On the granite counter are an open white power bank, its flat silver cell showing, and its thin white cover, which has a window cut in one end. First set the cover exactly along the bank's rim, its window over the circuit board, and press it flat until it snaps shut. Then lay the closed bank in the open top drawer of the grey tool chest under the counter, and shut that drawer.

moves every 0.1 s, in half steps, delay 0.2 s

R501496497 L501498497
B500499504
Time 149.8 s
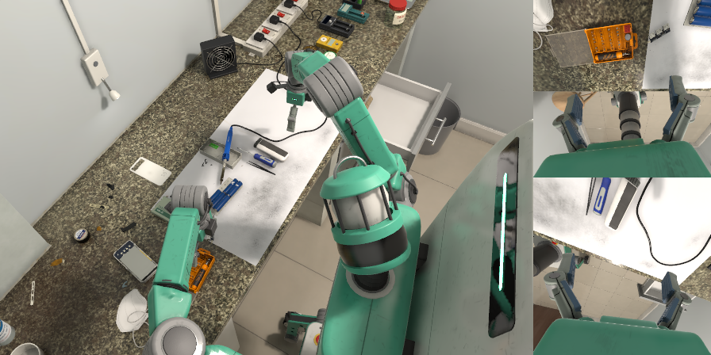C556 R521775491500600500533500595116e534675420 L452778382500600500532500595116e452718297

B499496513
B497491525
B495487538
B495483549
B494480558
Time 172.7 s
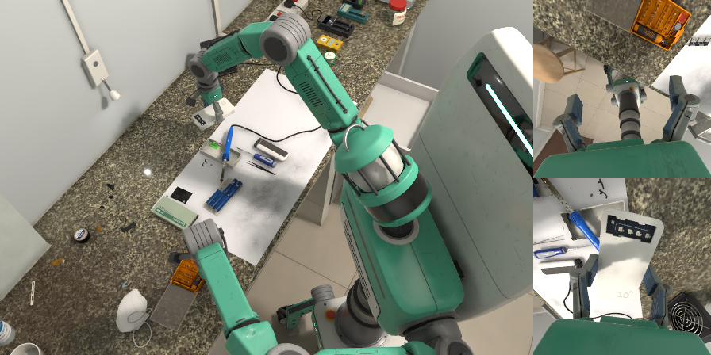C556 R461789517500600500445500584067e520684478 L463778364500600500486500599116e503718289

B461493425
B459493422
B458493421
B459493421
B461493424
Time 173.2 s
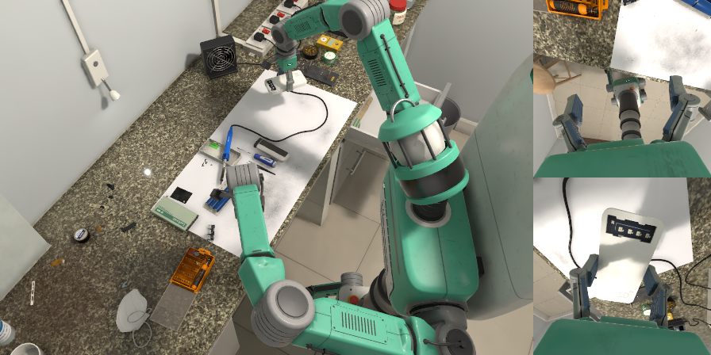C556 R529789550500600500471500596067e575684496 L489778403500600500515500599116e505718319

B462493427
B464493431
B468494438
B472495445
B476495453
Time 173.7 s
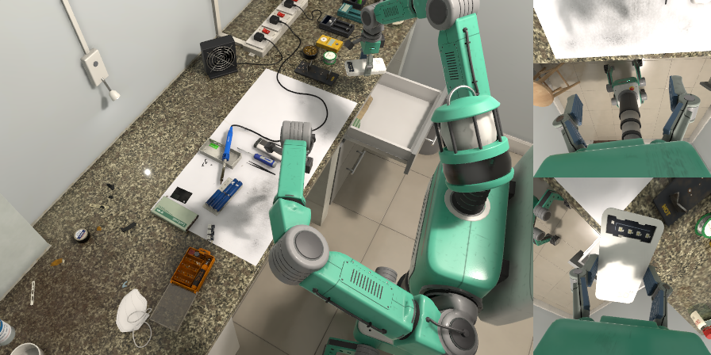C556 R600788563500600500497500600067e629684498 L521777432500600499540501591116e514718346

B481496463
B486497473
B491498484
B497499494
hold
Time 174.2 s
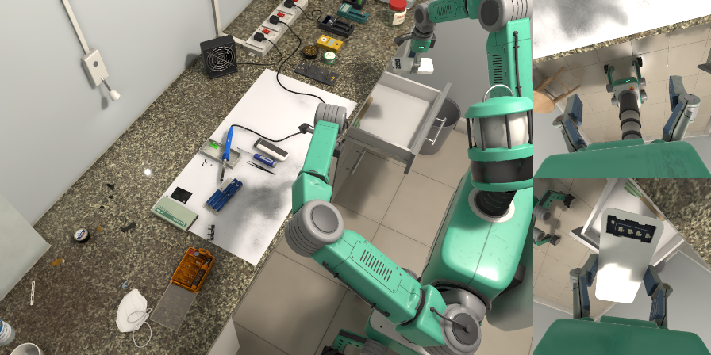C556 R634788562500600501510499599067e654684494 L539777442500600500552500585116e521718358

hold
hold
hold
hold
hold
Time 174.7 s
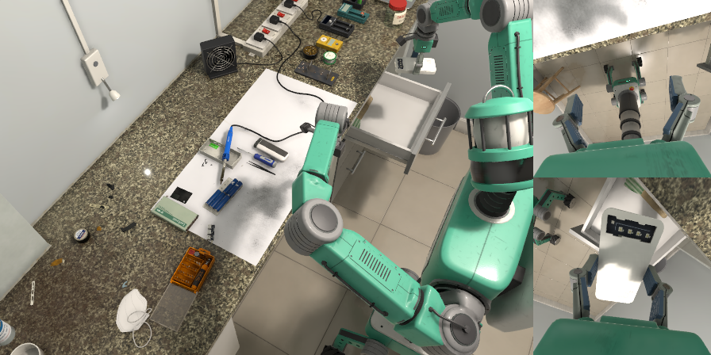C556 R633788562500600501510499599067e654684494 L539778442500600500552500586116e521718358

hold
hold
R503514497500506500500
R503538497500510500500
R503564497500516500500
R503580497500522500500
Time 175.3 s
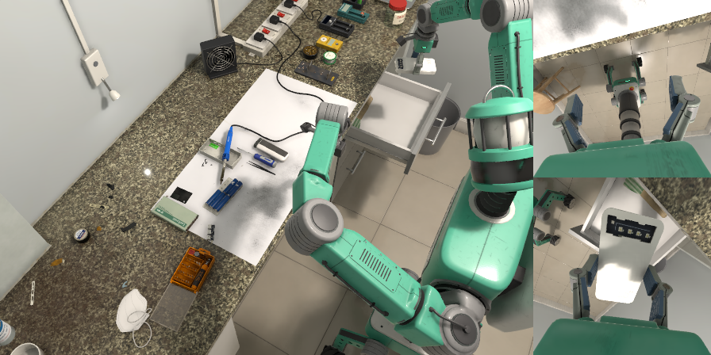C556 R634791562501600500513500599067e653686496 L539777442500600500552500586116e521718359

R505590496501524502500
R505592496501524502500
R505592496502524499500
R503594497502526499500
R505594496501526502500
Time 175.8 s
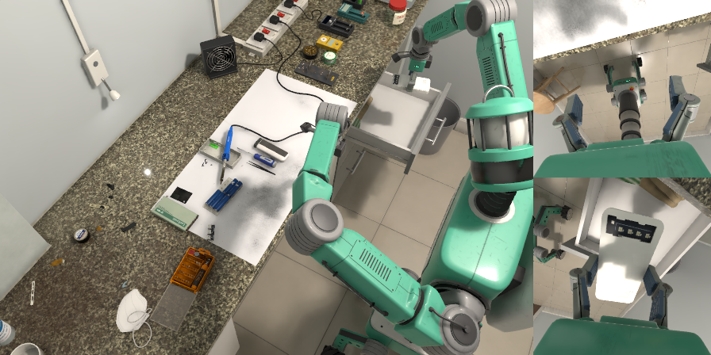C556 R634818562500600500535500594067e647699507 L539778442500600500552500586116e521718359

R504592494501524502500
R504592494501518502500
R503592497500512500500
R501592497
R501592497
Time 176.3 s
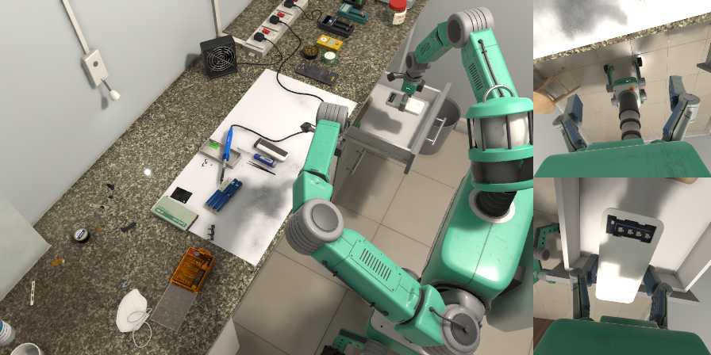C556 R635846561500600499553500585067e644719517 L539778442500600500552500586116e521718358

R501586497
R501576497
R501560497503500501500
R501546497
R501536496
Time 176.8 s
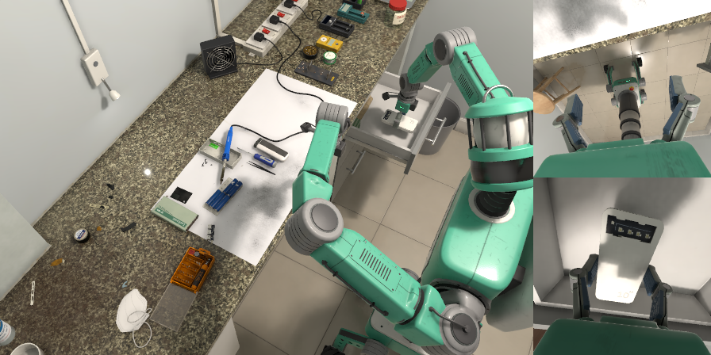C556 R635868562500600499553500585067e643739522 L539778442500600500552500586116e521718358

R499526496
R499512498
hold
hold
hold
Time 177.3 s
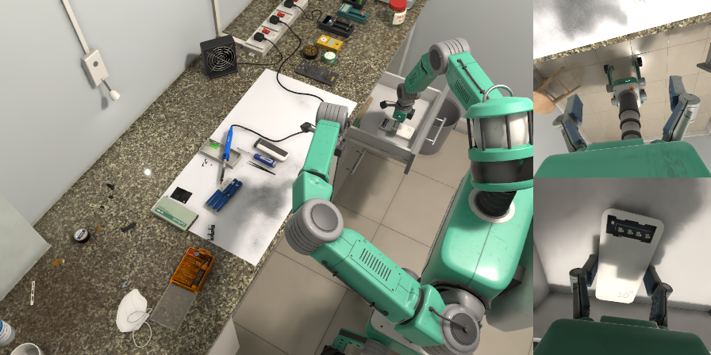C556 R635877562500600500553500585067e643746523 L539778442500600500552500586116e521718358

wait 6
R499498498
R499502498
R501504497
R501504497
R501504497
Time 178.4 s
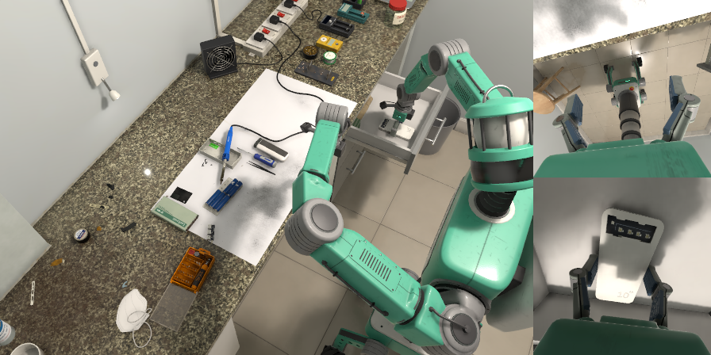C556 R635878562500600500553500585067e642748523 L539778442500600500552500586116e521718358

R501494497
hold
hold
hold
hold
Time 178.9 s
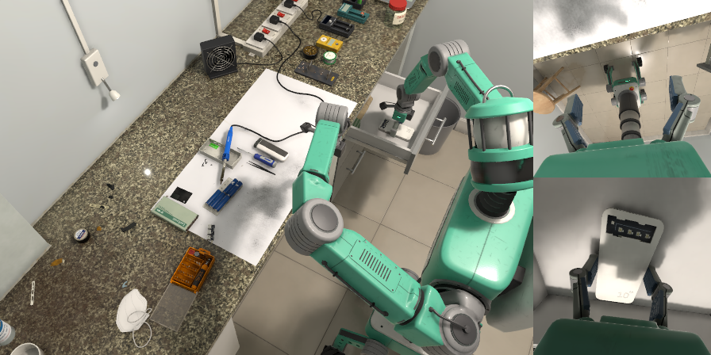C556 R635878562500600500553500585067e642748523 L539778442500600500552500586116e521718359

hold
R501496497500500500521
hold
hold
hold
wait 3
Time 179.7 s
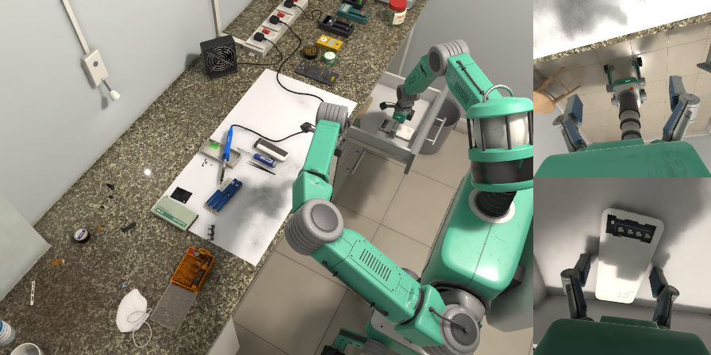C556 R635879562500600500553500585088e643748523 L539778442500600500552500586116e521718358

hold
R501472497
R501446497
R499418498
R499400498
R501390496
R507390489500498500487
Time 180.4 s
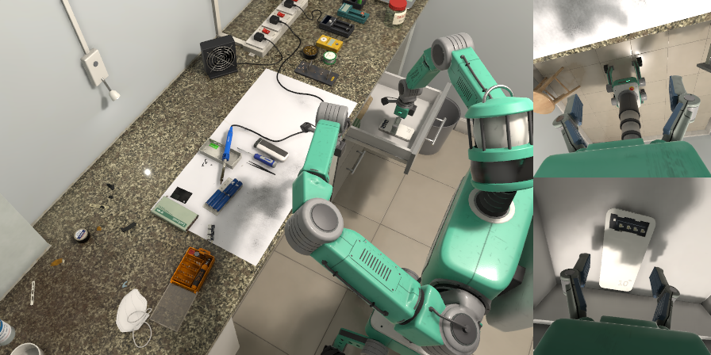C556 R635866562500600500553500585088e644733521 L539778442500600500552500586116e521718358

R521402469
R536420447501500502466
R550450427
R558476413501500504460
R561492408501500504460
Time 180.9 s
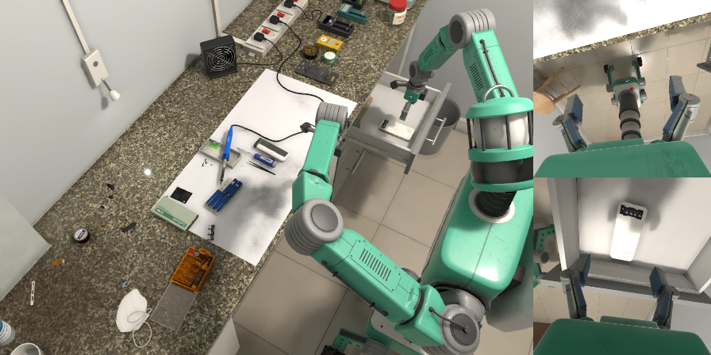C556 R641841554498600501553500585087e651709514 L539778442500600500552500586116e521718359

R561496408501500504460
R562498410501500504474
R560504411503500503472
R554526419504500505500
R542552434505500507500
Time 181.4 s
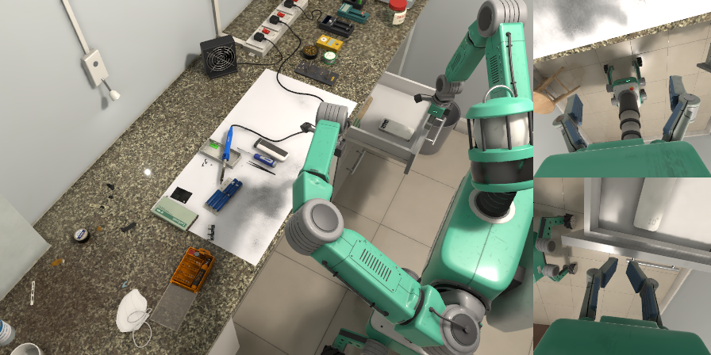C556 R657840529494600503553500585011e668702511 L539778442500600500552500586116e521718359

R524580460505500509500
R505594485505500509500
R491584503505500507500e533598533
R482562510505500507500e523574522
R472534516e503544514
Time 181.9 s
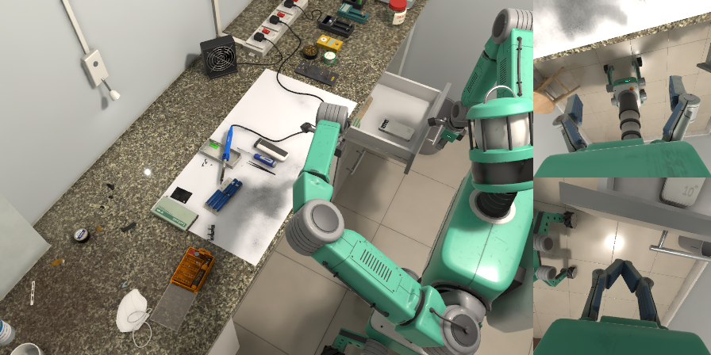C556 R664860518487599508553500585000e682724520 L539778442500600500552500586116e521718359

R463512522504500505500e486524509
R456500524504500505500e481512507
R452498526505500507500e485512505
R442500533507500513500
R430500542510500518500
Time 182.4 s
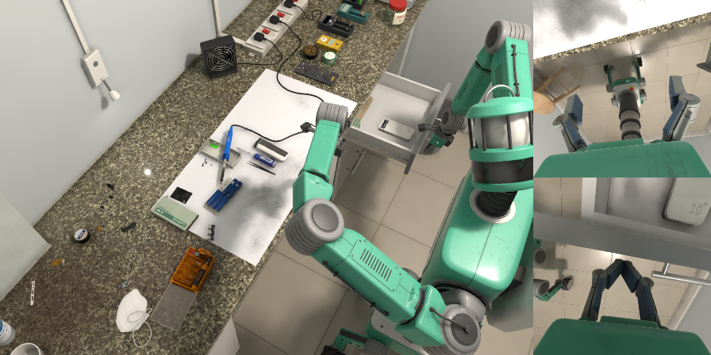C556 R653867525482598511553500585000e680731523 L539778442500600500552500586116e521718358

R415500553513500519500
R415502553513500519500
R416502551512500521500
R418502550512500521500
R418500550511500519500
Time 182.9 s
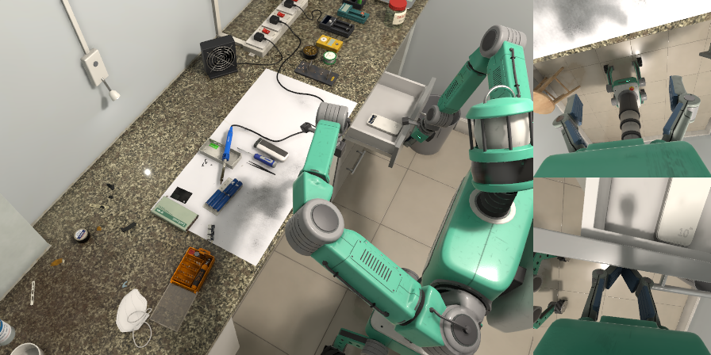C556 R635869536468592520553500585000e681740524 L539778442500600500552500586116e521718359

R418500550513500519500
R417500548513500519500
R419500548511500519500
R417498548512500521500
R423500546511500519500
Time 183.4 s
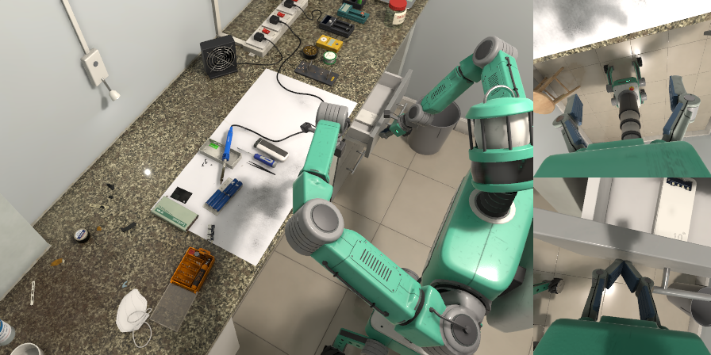C556 R612871550452582530553500585000e678753525 L539778442500600500552500586116e521718359

R440498534509500514500
R459496521506500511500
R479494507
R492494501
hold
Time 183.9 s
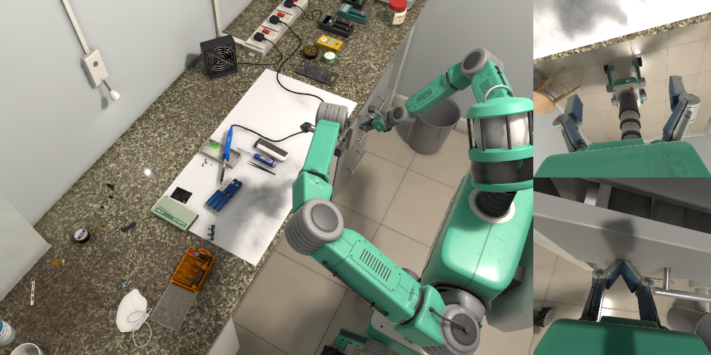C556 R596872560441572536553500585000e674762525 L539778442500600500552500586116e521718359

hold
R496494499
R492494501
R489494504
R487494505
R489494504
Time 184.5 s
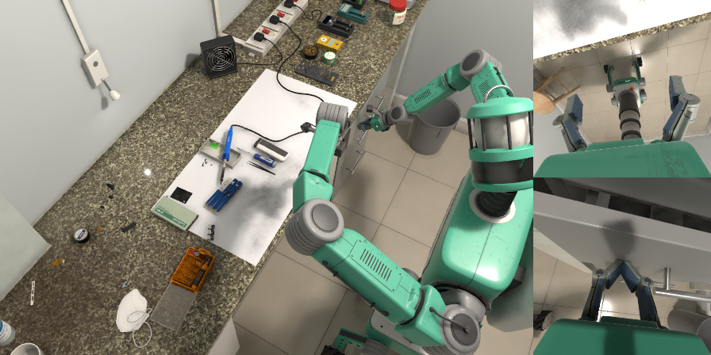C556 R595872561441572536553500585000e673762525 L539778442500600500552500586116e521718358

R489494504
R489494504
R489494504
R492494503
R492494503
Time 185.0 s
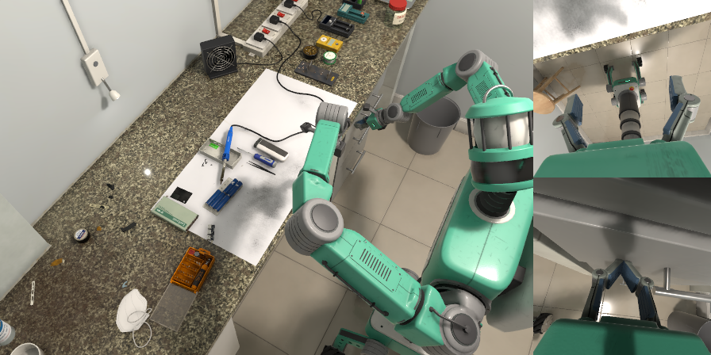C556 R592872563441572536553500585000e670763525 L539778442500600500552500586116e521718358

R491494503
R491496503
R491496503
R491494503
R485494505
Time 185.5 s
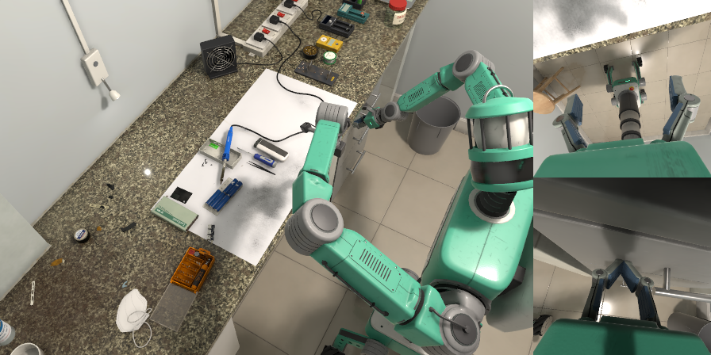C556 R590872564441572536553500585000e668763525 L539777442500600500552500586116e521718359

R482494509
R499496498
hold
hold
hold
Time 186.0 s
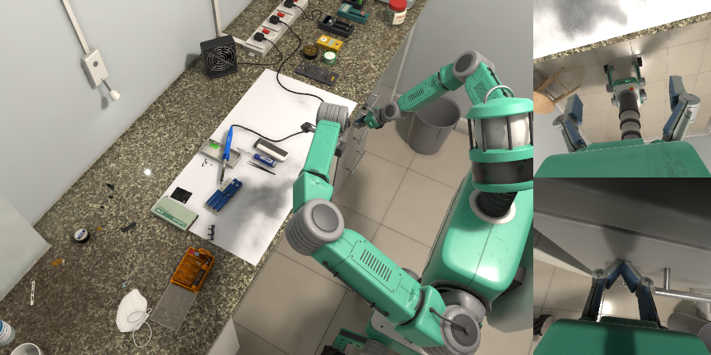C556 R590872564441572536553500585000e668763525 L539778442500600500552500586116e521718359

hold
hold
R513492489
R529490479500500500511
R550488467
R564482458501500502540
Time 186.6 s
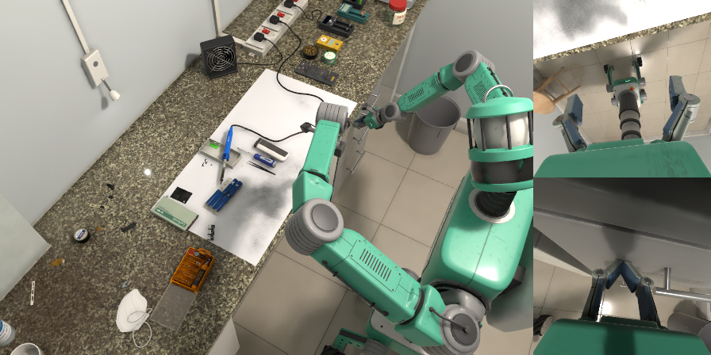C556 R592872563441572536553500585000e671762526 L539778442500600500552500586116e521718358

R571474454501500502540
R571466454500500500540
R566464458500498500540
R557466463500498500540
R541474473500500500540
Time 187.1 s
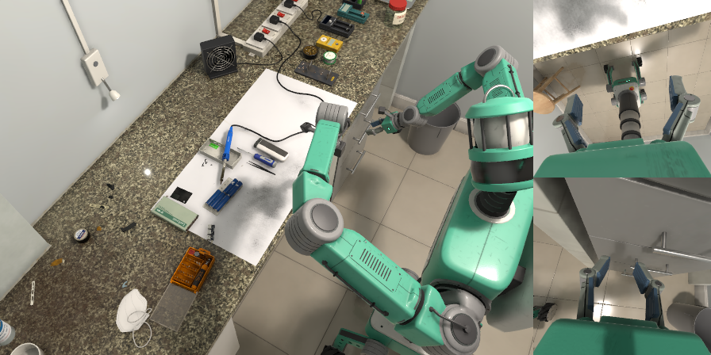C556 R609866552441572537553500585047e691756523 L539778442500600500552500586116e521718358

R526480482500500500535
R513488489
hold
hold
R500494500
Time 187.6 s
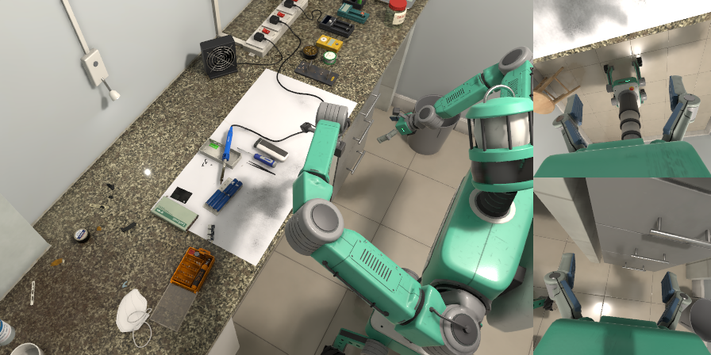C556 R617862547441572536552500585116e702756519 L539778442500600500552500586116e521718358

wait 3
R502492499
hold
hold
R501494497
hold
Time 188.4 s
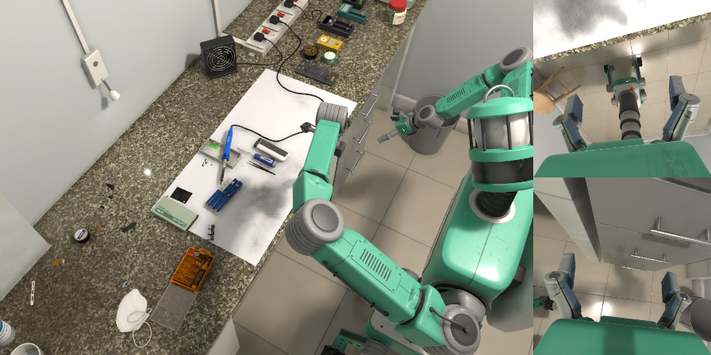C556 R618862547441572536553500585116e702756519 L539778442500600500552500586116e521718359

hold
hold
hold
hold
hold
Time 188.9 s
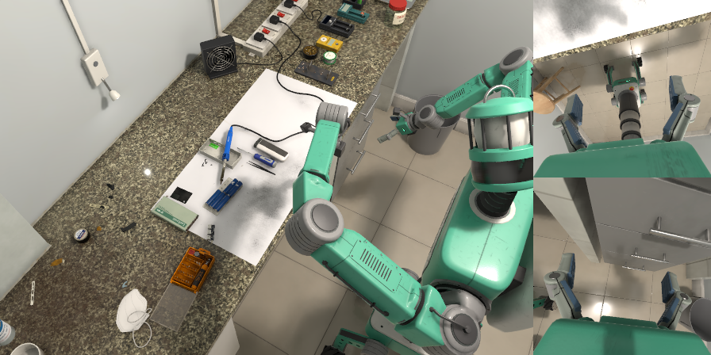C556 R618862547441572536552500585116e702756519 L539778442500600500552500586116e521718359

hold
hold
hold
hold
hold
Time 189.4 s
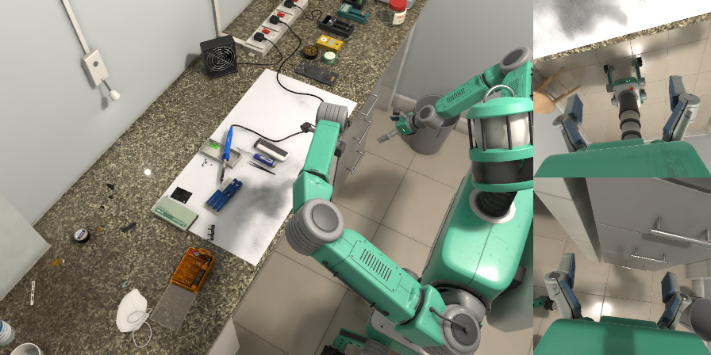C556 R618862547441572536552500585116e702756519 L539778442500600500552500586116e521718359

done
